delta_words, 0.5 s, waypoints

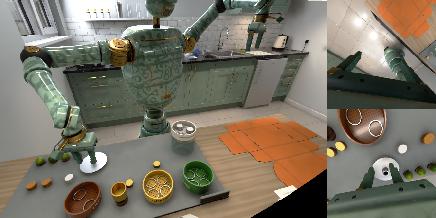R -306 458 391, 0 100 4, -100 0 -8, 42. L 497 134 885, 0 100 0, -76 0 -64, 110. Base. Camera 1366, -1 51 86, 100 2 0

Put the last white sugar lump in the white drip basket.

R left 76 down 19 near 32 tipnear 3 cw 5 L right 0 B500500500
